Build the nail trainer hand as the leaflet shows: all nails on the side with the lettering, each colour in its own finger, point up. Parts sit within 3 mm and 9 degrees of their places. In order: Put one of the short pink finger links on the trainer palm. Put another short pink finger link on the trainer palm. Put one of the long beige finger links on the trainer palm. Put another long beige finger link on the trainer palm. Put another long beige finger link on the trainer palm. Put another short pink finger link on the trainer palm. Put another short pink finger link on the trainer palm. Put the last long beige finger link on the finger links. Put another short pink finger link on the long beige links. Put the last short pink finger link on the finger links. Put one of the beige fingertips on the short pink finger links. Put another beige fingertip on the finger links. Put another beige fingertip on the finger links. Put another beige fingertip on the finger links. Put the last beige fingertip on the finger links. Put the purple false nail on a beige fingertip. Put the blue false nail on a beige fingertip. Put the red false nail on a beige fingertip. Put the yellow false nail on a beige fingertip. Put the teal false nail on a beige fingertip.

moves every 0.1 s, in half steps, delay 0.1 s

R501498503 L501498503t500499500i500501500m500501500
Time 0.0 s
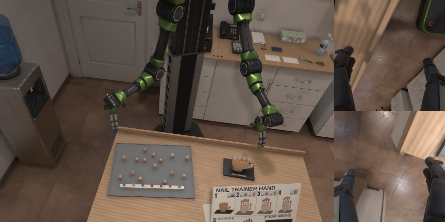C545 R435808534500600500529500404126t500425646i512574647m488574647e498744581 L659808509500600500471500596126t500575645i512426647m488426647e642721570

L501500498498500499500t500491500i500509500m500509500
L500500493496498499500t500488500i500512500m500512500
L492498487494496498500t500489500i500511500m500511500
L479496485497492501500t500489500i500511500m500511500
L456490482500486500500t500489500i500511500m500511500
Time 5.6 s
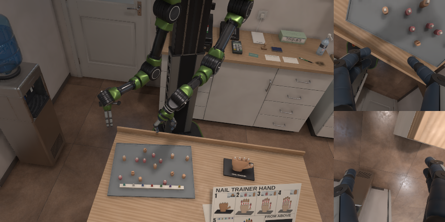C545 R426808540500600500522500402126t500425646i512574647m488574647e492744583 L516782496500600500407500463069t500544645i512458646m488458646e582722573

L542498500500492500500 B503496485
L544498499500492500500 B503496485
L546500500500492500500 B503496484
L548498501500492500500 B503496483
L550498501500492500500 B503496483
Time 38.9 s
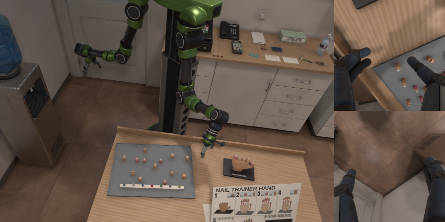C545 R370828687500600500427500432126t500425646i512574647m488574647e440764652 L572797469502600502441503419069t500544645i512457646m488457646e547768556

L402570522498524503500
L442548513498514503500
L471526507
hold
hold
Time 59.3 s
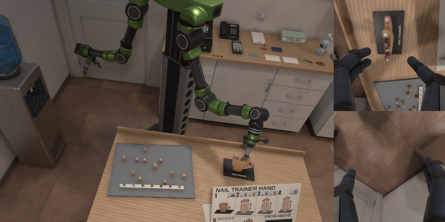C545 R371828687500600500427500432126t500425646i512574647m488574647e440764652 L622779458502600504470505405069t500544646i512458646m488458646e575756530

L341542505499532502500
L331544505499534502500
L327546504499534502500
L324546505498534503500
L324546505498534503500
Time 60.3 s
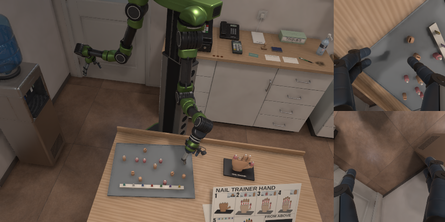C545 R370828687500600500427500432126t500425646i512574647m488574647e440764652 L548799458503600501428503431069t500544646i512458646m488458646e546768550

L332544503499534504500
L345542502498532503500
L367536503498526503500
L390530501499522504500
L418522502499516504500
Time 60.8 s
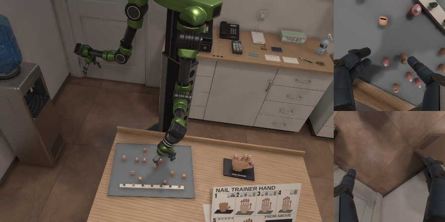C545 R370828687500600500427500432126t500425646i512574647m488574647e440764652 L514808458502600500414502450069t500544646i512458646m488458646e541768551

L444514500499510504500
L470508498499506502500
L486502500
L496500499
hold
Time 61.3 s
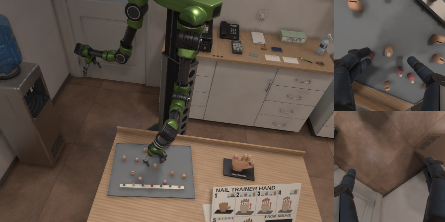C545 R370828687500600500427500432126t500425646i512574647m488574647e440764652 L503811458501600500410501456069t500544646i512458646m488458646e539767548

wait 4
L504500501
hold
hold
L503500499
hold
hold
L502506501t500496500i500505501m500505501
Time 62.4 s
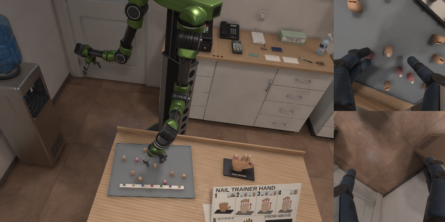C545 R370828687500600500427500432126t500425646i512574647m488574647e440764652 L503811457501600500410501456069t500544646i512458646m488458646e539767548

L502514501t500488500i500512501m500512501
L502524501499502502500i500512500m500512500
L503528499t500488500i500512500m500512500
L503528499t500488500i500513500m500513500
L502526501t500487500i500512500m500512500
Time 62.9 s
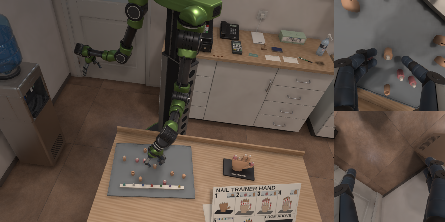C545 R370828687500600500427500432126t500425646i512574647m488574647e440764652 L503815457500600500410500456042t500530646i512471647m488471647e540767549

L502518501t500487500i500513500m500513500
L502510501t500497499i500503499m500503499
Lt500492497i500507498m500507498
Lt500497500i500502500m500502500
Lt500492498i500506499m500506499
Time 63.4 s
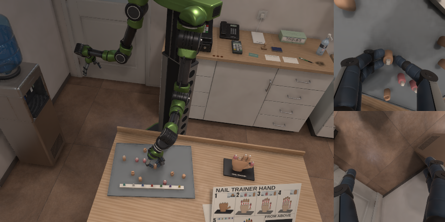C545 R370828687500600500427500432126t500425646i512574647m488574647e440764652 L503818457500600500410500457015t500516644i512484646m488484646e540767549

Lt500489496i500509497m500509497
Lt500485493i500512495m500513495
hold
Lt500486494i500512496m500514495
hold
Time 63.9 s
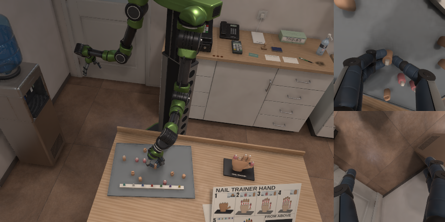C545 R370828687500600500427500432126t500425646i512574647m488574647e440764652 L503818457500600500410500456009t500512643i512487645m488486646e540767549

L502492501
L503482499
L504474501
L512470501502498501500
L526472501502494501500
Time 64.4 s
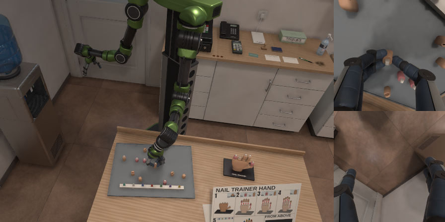C545 R370828687500600500427500432126t500425646i512574647m488574647e440764652 L504815457500600500410500456008t500512644i512487646m488486646e540767549

L546476500500490500500
L574476502501482498500
L601470502501476498500
L630462502501468498500
L653456501501462498500
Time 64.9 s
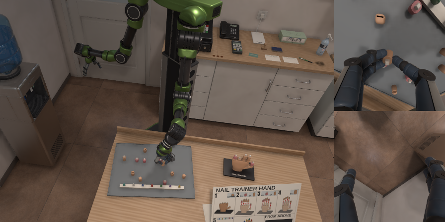C545 R370828687500600500427500432126t500425646i512574647m488574647e440764652 L518809458500600500416500446008t500512644i512487646m488486646e542768551

L667452501501458498500
L674452501501456498500
L679450502502456497500
L680450500502456497500
L680450500502456497500
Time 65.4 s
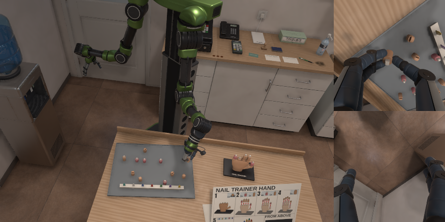C545 R371828687500600500427500432126t500425646i512574647m488574647e440764652 L554799458500600501437501422008t500512644i512487646m488486646e545768553

L681450501502456497500
L681448501502456497500
L680448503502456497500
L673450503502456497500
L664454502502460497500
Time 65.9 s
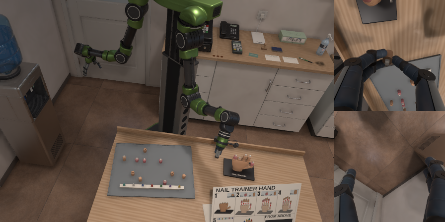C545 R371828687500600500427500432126t500425646i512574647m488574647e440764652 L593788459500600502466502406008t500512644i512487646m488486646e555766543

L643460501501464498500
L621466501501470498500
L588478503501478498500
L559492502501486498500
L532514503501492498500
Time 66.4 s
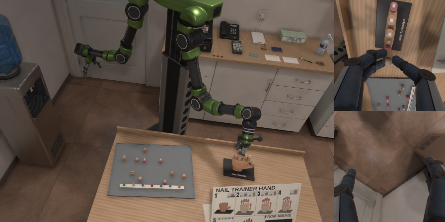C545 R371828687500600500427500432126t500425646i512574647m488574647e440764652 L620781460500600504489504401008t500512644i512487646m488486646e569760534

L516528501
L506534502t500487495i500511496m500514494
L502528501
L502518501498500499500
hold
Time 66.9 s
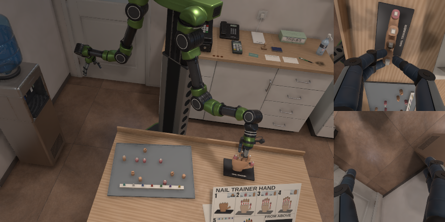C545 R371828687500600500427500432126t500425646i512574647m488574647e440764652 L623787460500600504491504400009t500513644i512487646m488486646e570760535

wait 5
L499498502t500488495i500510496
hold
hold
hold
L501500503502500501500
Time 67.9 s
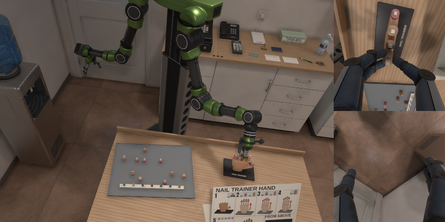C545 R371828687500600500427500432126t500425646i512574647m488574647e440764652 L622787460501600504491504400009t500513644i512487646m488486646e569760535

hold
L503502502502500501500
L503506502504500501500
L503512502
L502516501
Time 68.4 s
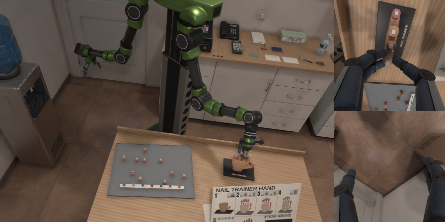C545 R371828687500600500427500432126t500425646i512574647m488574647e440764652 L623788460500600506491506401009t500513644i512487646m488486646e569760535

L502518501
L502518501
L502516501
L501514503
L501510503
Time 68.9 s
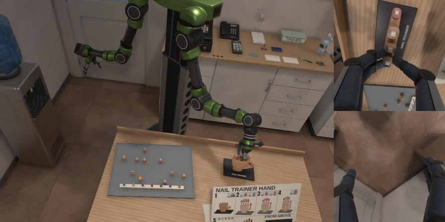C545 R371828687500600500427500432126t500425646i512574647m488574647e440764652 L623792460500600506491506401009t500513644i512487646m488486646e569760535

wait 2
L501502503t500490496i500507497m500511495
L501500503t500497499i500502499m500504499
L501498503t500501500i500499500m500499500
L501494503t500502500i500498500m500498500
L501480503t500503500i500497500m500497500
L499462502t500504500i500496500m500496500
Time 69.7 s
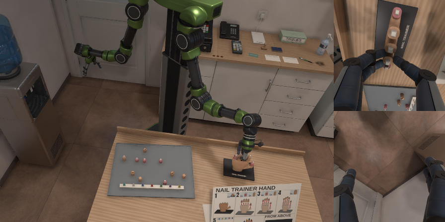C545 R371828687500600500427500432126t500425646i512574647m488574647e440764652 L623792460500600506491506401013t500515644i512486646m488484646e569760535

L496452502t500514501i500486500m500487500
L489452502t500521501i500479500m500480500
L471472504500504500500t500523501i500476500m500477500
L448492505499508502500t500516500
L414516509497512501500t500509500i500491500m500491500
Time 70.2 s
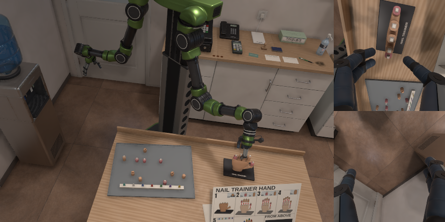C545 R371828687500600500427500432126t500425646i512574647m488574647e440764652 L619784460500600506490506401058t500538646i512463646m488463647e569760534

L386530511497516501500
L357540513497520501500
L341544516499522502500
L329546518499524502500
L325548518497524501500
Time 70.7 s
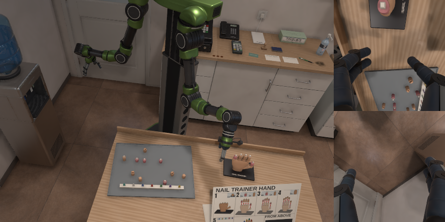C545 R371828687500600500427500432126t500425646i512574647m488574647e440764652 L591791462501600505477505403069t500544645i512458646m488457646e556766544

L325550518496524502500
L325550518498524503500
L325550518498526503500
L326548516498526503500
L329548515496524502500
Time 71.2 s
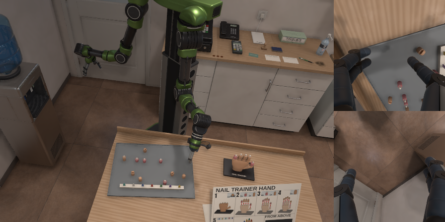C545 R370828687500600500427500432126t500425646i512574647m488574647e440764652 L552802465502600503459503409069t500544645i512458646m488457646e544768560

L334548514497522505500
L352544514498520503500
L370538512498518503500
L401528509498514503500
L431520505498510503500
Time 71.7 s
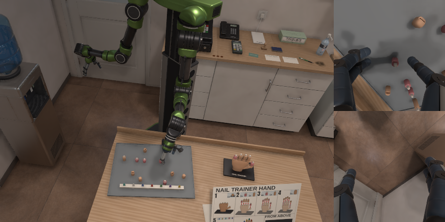C545 R370828687500600500427500432126t500425646i512574647m488574647e440764652 L519812467502600501445502417069t500544645i512458646m488457646e543769565

L462510503
L482506502501504503500
hold
hold
hold
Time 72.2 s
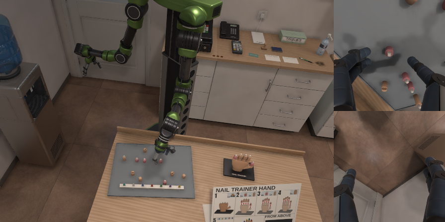C545 R370828687500600500427500432126t500425646i512574647m488574647e440764652 L512814468500600500442501419069t500544645i512458646m488457646e544769565

hold
hold
L503498499
L504498498
hold
L503500499
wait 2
L502506501t500492500i500509500m500509500
L502514501t500488500i500512500m500512500
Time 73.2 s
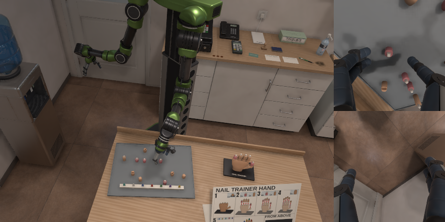C545 R370828687500600500427500432126t500425646i512574647m488574647e440764652 L512814468500600501442501419069t500544645i512458646m488457646e543769565

L500524500499498502500t500488500i500512500m500512500
L501530498t500488500i500512500m500512500
L503530499t500488500i500512500m500512500
L503526499t500488500i500512500m500512500
L502518501498500499500t500488500i500512500m500512500
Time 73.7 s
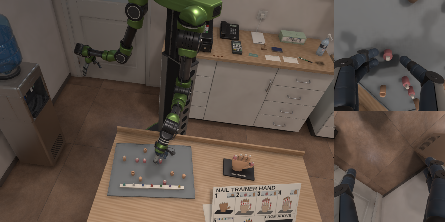C545 R370828687500600500427500432126t500425646i512574647m488574647e440764652 L512818467500600500442500418035t500527646i512474647m488474647e544769565

L502512501t500498500i500501500m500502500
Lt500492497i500506498m500506498
Lt500498500i500502500m500502500
Lt500492498i500506499m500506499
Lt500488496i500509497m500509497
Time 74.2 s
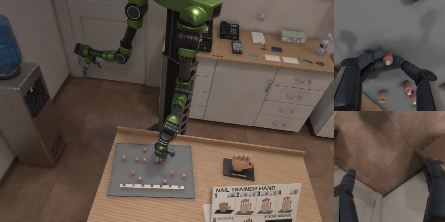C545 R370828687500600500427500432126t500425646i512574647m488574647e440764652 L512821467500600499442500418014t500515644i512484646m488484646e544769565

Lt500484492i500512495m500513495
Lt500486493i500512495
Lt500486494i500513495m500513495
L502496501
L502484501
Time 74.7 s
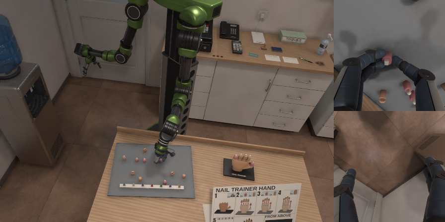C545 R370828687500600500427500432126t500425646i512574647m488574647e440764652 L512821467500600499442500418009t500511643i512486646m488486646e544769566

L503470499
L504456501
L507448500
L518454498500498500500
L532462496502496501500
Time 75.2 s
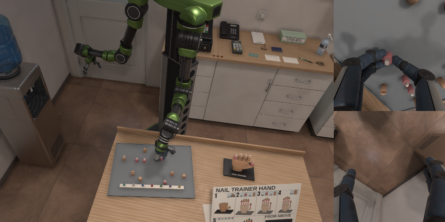C545 R370828687500600500427500432126t500425646i512574647m488574647e440764652 L512815468500600499442500418009t500512644i512486646m488486646e544769565

L557470495502494501500
L581470492503492499500
L612468490501490498500
L634460486501488498500
L654456485501486498500
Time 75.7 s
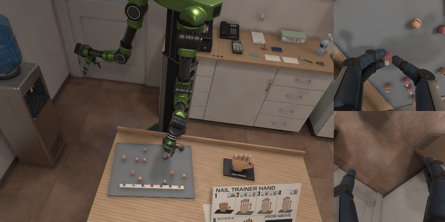C545 R370828687500600500427500432126t500425646i512574647m488574647e440764652 L525807466500600500446500416009t500512644i512486646m488486646e543769565

L667450484501484498500
L675448482501482498500
L678448482501482498500
L679448483502482497500
L679448483502482497500
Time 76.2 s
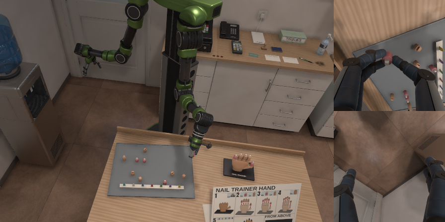C545 R370828687500600500427500432126t500425646i512574647m488574647e440764652 L560797463500600501457500410009t500512644i512486646m488486646e545768557

L679448483502482497500
L679446483501482498500
L679446483503484499500
L678446482503484499500
L672448483502484497500
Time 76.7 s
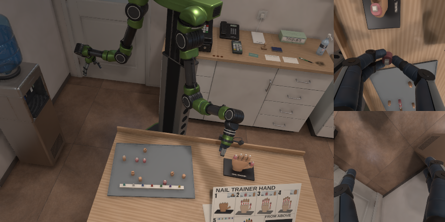C545 R371828687500600500427500432126t500425646i512574647m488574647e440764652 L599786460500600502469502405009t500512644i512486646m488486646e559764540

L663452486502484497500
L643456490501486498500
L622464492501488498500
L594478494499490497500
L567500495499492497500
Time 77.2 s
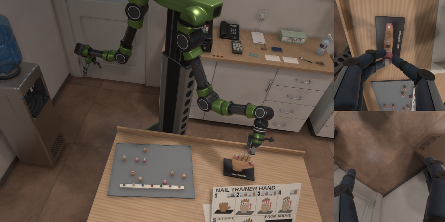C545 R371828687500600500427500432126t500425646i512574647m488574647e440764652 L633776457500600504480504402009t500512644i512486646m488486646e580753528

L541538497
L523572499
L509594501
L503596502
L501574503
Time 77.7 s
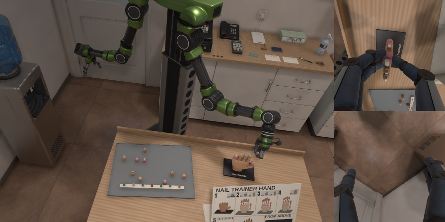C545 R371828687500600500427500432126t500425646i512574647m488574647e440764652 L642785456500600504483504401009t500512644i512486646m488486646e584751527

L501546503
hold
hold
hold
hold
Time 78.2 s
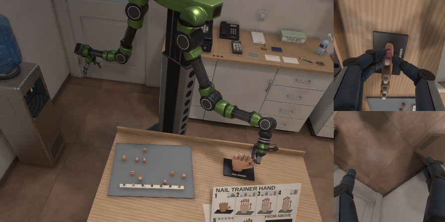C545 R371828687500600500427500432126t500425646i512574647m488574647e440764652 L643795456501600504483504401009t500512644i512486646m488486646e582753529

hold
L499500502
L498498503
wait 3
L502500501502502501500
L502500501503502499500
L501504498506504499500
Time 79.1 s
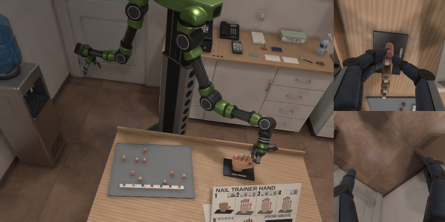C545 R371828687500600500427500432126t500425646i512574647m488574647e440764652 L642795457501600504483504402009t500512644i512486646m488486646e582753529

L501506498506506499500
L500512500
L499516502
L499518502
L499518502
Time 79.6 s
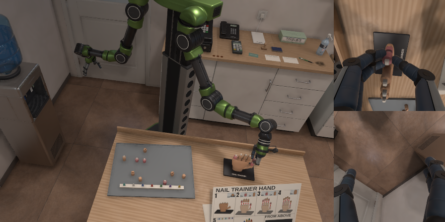C545 R371828687500600500427500432126t500425646i512574647m488574647e440764652 L642797456501600507480507402009t500512644i512486646m488486646e582752527

L501516503
L501514503
L502510501
hold
hold
